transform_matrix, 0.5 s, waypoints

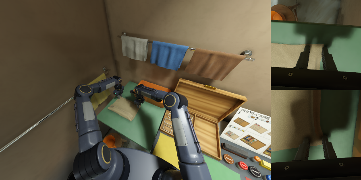R 549 118 13, 0 0 -100, 97 -26 0, 27. L 608 338 13, 1 0 -100, 97 -26 1, 26. Base. Head 15 45. Camera 52 23 735, 68 18 -71, 26 -97 0
right matrix: 0.262 0.965 0.003 0.549 0.965 -0.262 0.004 0.118 0.004 0.002 -1.000 0.013; gripper: 0.027
left matrix: 0.262 0.965 0.009 0.608 0.965 -0.262 0.001 0.338 0.003 0.008 -1.000 0.013; gripper: 0.026
base: 0.000 0.000 0.000
head: 0.260 0.787

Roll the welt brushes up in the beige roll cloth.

right matrix: 0.262 0.965 0.003 0.549 0.965 -0.262 0.003 0.117 0.004 0.002 -1.000 0.010; gripper: 0.019
left matrix: 0.261 0.965 0.006 0.608 0.965 -0.261 0.001 0.338 0.002 0.006 -1.000 0.011; gripper: 0.016
head: 0.263 0.786
